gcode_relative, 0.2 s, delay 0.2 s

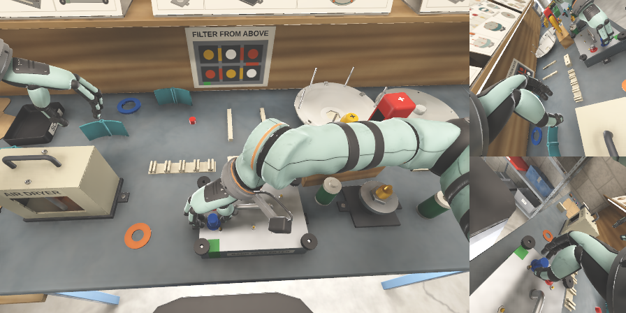R 304 29 932, -1 0 -100, -1 100 0, 27, tips 13 19 105, 20 59 106, 5 59 105. L 461 259 1051, 0 0 -100, -45 89 0, 40, tips 13 -13 104, 20 -65 105, 5 -66 106. Base. Head -3 46. Camera 145 -3 1346, 59 -3 -81, -5 -100 1

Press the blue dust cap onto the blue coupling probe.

T1 G91 G1 X-0.9 Y0.0 Z7.4 A0.0 B0.0 C0.0 S27.2
T2 G91 G1 X0.0 Y0.0 Z0.0 A0.0 B0.0 C0.0 S39.8
